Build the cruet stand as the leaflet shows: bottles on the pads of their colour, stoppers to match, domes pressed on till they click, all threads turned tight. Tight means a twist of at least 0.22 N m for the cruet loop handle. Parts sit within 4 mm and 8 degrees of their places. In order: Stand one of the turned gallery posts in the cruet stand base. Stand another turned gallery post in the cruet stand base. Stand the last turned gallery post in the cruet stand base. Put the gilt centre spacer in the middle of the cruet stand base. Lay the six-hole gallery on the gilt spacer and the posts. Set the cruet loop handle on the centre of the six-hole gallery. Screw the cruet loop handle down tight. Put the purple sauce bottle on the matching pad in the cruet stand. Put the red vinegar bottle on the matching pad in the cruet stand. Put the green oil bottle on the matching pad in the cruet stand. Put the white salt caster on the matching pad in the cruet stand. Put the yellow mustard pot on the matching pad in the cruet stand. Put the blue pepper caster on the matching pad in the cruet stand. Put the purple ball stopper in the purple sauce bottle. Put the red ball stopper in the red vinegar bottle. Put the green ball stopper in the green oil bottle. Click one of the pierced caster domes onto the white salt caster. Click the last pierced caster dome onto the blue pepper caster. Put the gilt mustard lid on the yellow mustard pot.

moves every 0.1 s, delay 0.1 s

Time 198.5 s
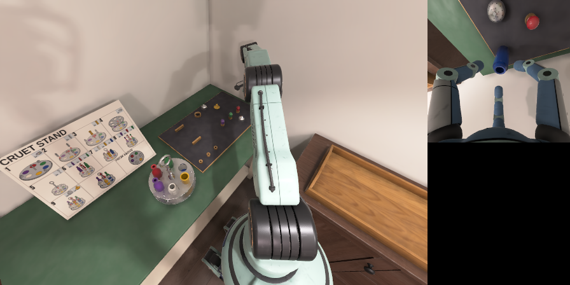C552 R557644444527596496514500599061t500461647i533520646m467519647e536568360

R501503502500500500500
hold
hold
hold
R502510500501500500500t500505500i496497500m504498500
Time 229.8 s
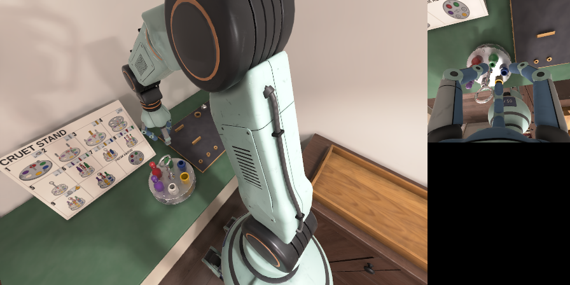C552 R453622357498600499599502514042t500471646i525515647m475515647e505516302

R533517552501492500500
R534517550501492499500
R536517550501492499500
R538517548501492500500
R540517546501492500500
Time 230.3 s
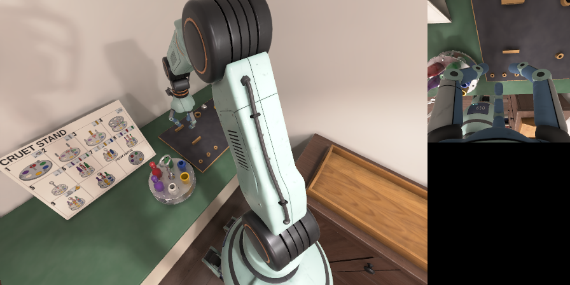C552 R471631385499600499596501529042t500471646i525515647m475515647e506525319

R541517544501492499500
R542517542501492499500
R544517542501492500500
R545516539501493500500
R546516538501493499500
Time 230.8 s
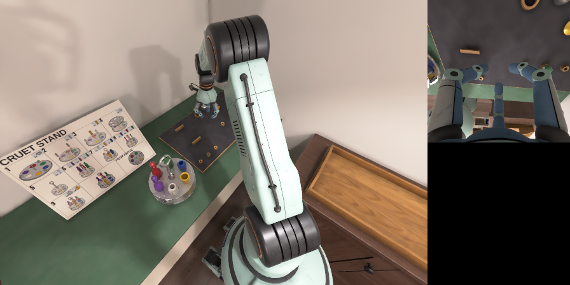C552 R494641410499600499590501544042t500471646i525515647m475515647e513536337

R547517538501492499500
R546519537501492499500
R542520534501493500500
R532521525501494500500
R520521515501496499500
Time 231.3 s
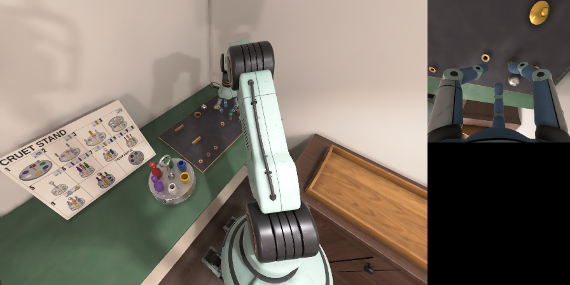C552 R519650430500600499583501556042t500471646i525515647m475515647e524553352

R508516507501498499500
R503509503501499500500
R501504501
hold
hold
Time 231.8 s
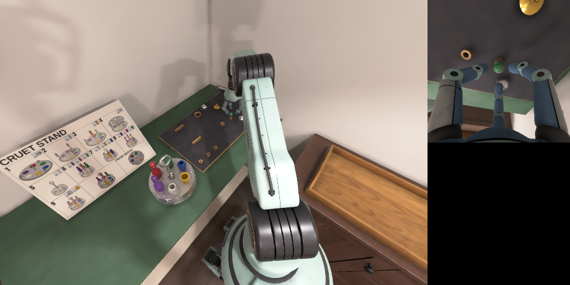C552 R525657435500600500580500559042t500471646i525515647m475515647e527560356

hold
R499512500t500504501i496497500m505497500
R499523501500499500500
R499517501t500505500i495497500m505497500
Rt500506500i495497500m505497500
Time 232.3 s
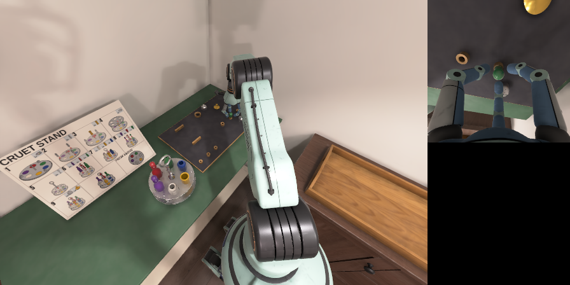C552 R524663435500600500580500560034t500474647i522512647m479513647e526562357

Rt500506500i495497500m505497500
Rt500505500i495497500m505497500
Rt500506500i495497500m505497500
Rt500506500i495497500m505497500
Rt500503500i495497500m503498500
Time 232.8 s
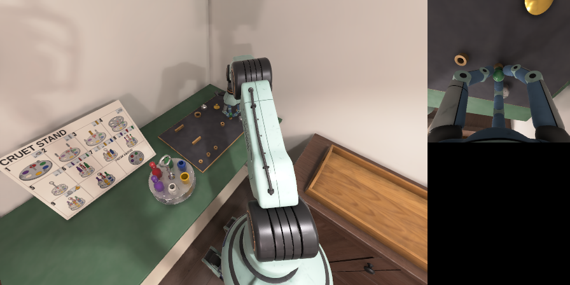C552 R524664435500600500580500560019t500483647i515509647m485509647e526563357

Rt500505497i493496496m507496496
Rt500509495i487493492m513492492
Rt500514493i483490489m518490489
Ri484491490
R500499500m517491490
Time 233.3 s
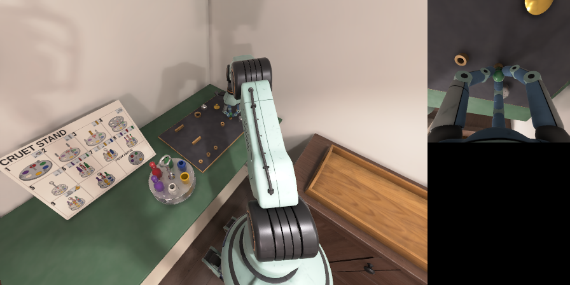C552 R524664435500600500580500560016t500484647i514508646m486508647e526563357

R500490500
R499481498
R493476491
R485474482
R474476470
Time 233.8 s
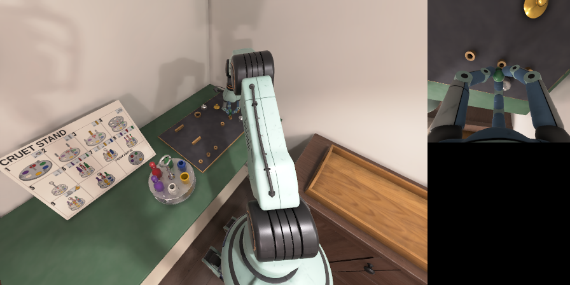C552 R522655433500600501580500560015t500484647i514508646m486508647e526558355

R465480460
R462485455
R462488455
R462488455
R462488455
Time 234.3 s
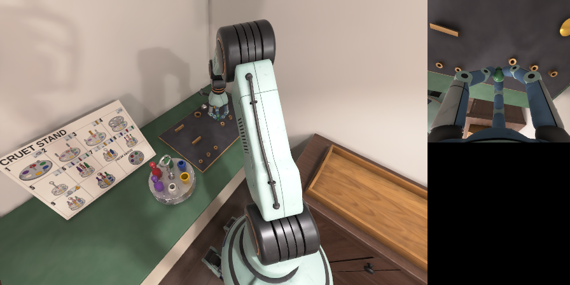C552 R503646410500600501580499560015t500484647i514508646m486508647e516538339

R461489454
R461489454
R462489455
R462489455
R461489455
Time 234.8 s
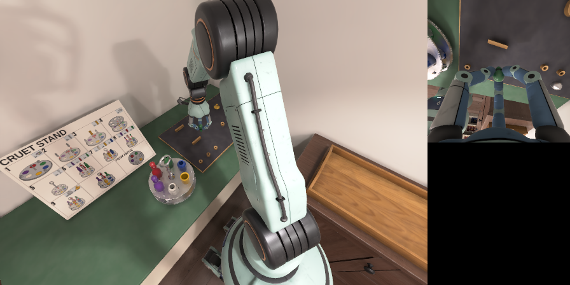C552 R482640384500600501580499560015t500484647i514508646m486508647e509525322

R462489456
R462489456
R461488455
R462489456
R465490460
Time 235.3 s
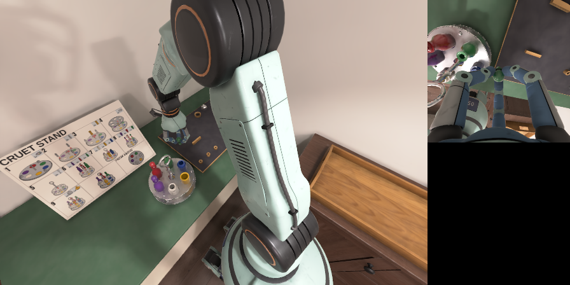C552 R461634359500600501580499560015t500484647i514508646m486508647e505518307

R474493470
R482495480
R491497490
R496499496
hold
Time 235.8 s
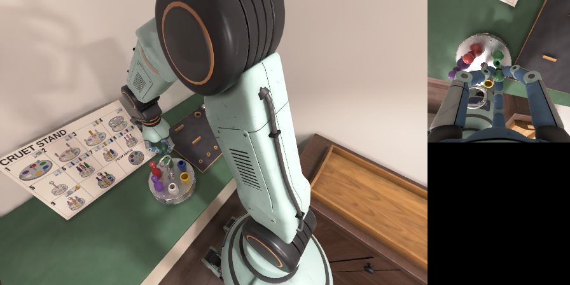C552 R451631346500600500580500560015t500484647i514508646m486508647e503516300

hold
hold
R499506499501500503500
R498513497502500505500
R499513498
R500511499
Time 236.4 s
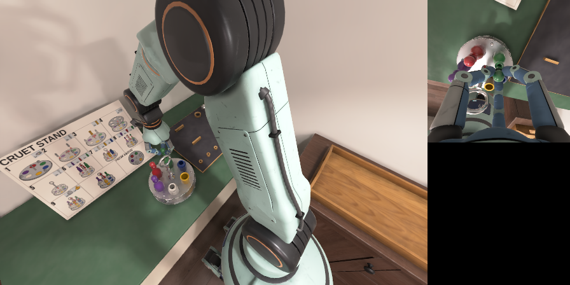C552 R450634346496600501580502560015t500484647i514508646m486508647e503516300

R500512500500500501500
R500512500
R500508500i486494493m514492492
hold
hold
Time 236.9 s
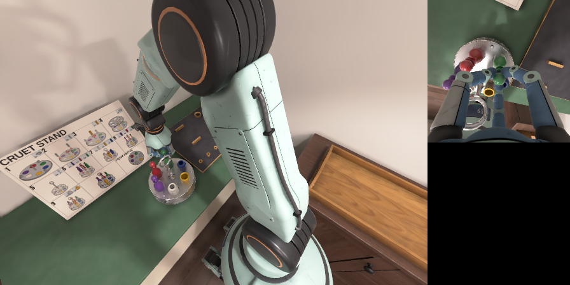C552 R450638346494600502580503560010t500487645i512506645m489507645e501517302

R500496500
R500488500
R499483500
R500483500
R500489500
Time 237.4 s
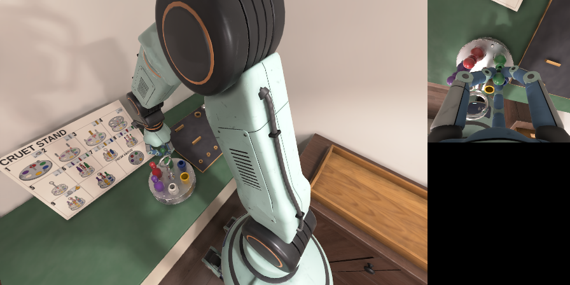C552 R450633346495600502580503560010t500487645i512506645m488507645e504516300

hold
R500498500
hold
hold
hold
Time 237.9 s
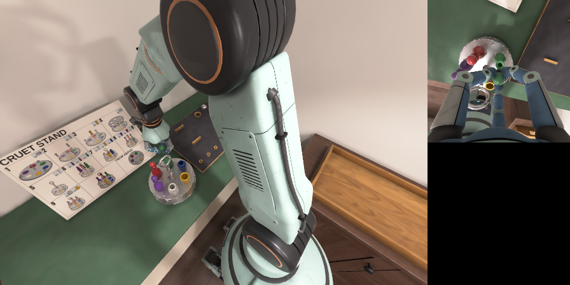C552 R450630346495600502580503560010t500487645i512506645m488507645e505515299

R500507501500500498500
R501515501499500497500t500509495i486494492m514493492
R501516502499500497500
R501514502499500497500
R501512500
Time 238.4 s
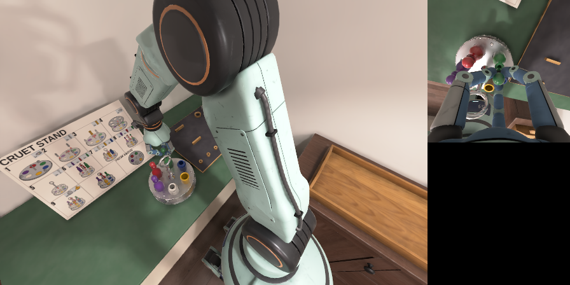C552 R451635346498600501580501560010t500487645i512506645m489507645e502517301

R500510499
R500509500
R500509500
R500506500
hold
